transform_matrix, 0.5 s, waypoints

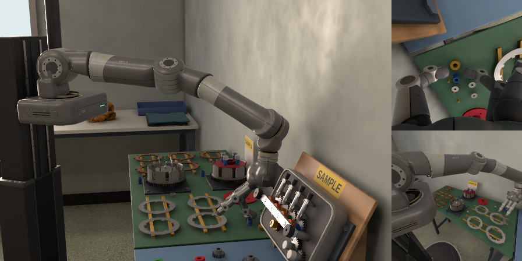R 785 -73 35, -5 -9 -99, -99 -10 6, 31, tips 0 -28 158, 30 124 157, 0 26 160, -30 124 157. Base. Camera 1012 -1365 594, -31 93 -22, 95 32 -1
matrix: 0.101 -0.994 -0.051 0.785 -0.991 -0.096 -0.094 -0.073 0.088 0.060 -0.994 0.035; gripper: 0.031; thumb: 0.000 -0.028 0.158; index: 0.030 0.124 0.157; middle: 0.000 0.026 0.160; ring: -0.030 0.124 0.157
base: 0.000 0.000 0.000

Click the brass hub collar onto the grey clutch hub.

matrix: 0.101 -0.994 -0.051 0.787 -0.991 -0.096 -0.094 -0.075 0.088 0.060 -0.994 0.014
